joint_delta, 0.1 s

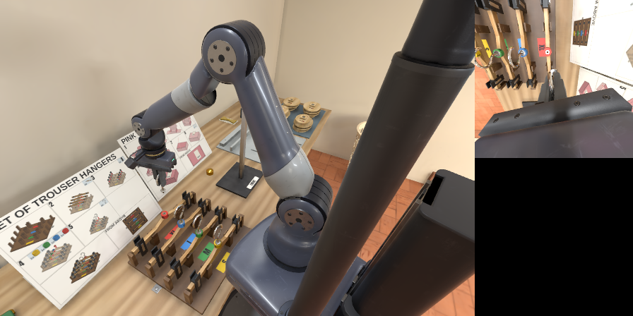R joints -19 37 88 0 54 78, 490 152 225, 1 0 -100, 85 52 1, 5. Torso joints 544. Base. Camera -87 395 776, 55 -58 -60, -71 -71 4

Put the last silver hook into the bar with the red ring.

R481491522499488510495 B500500500
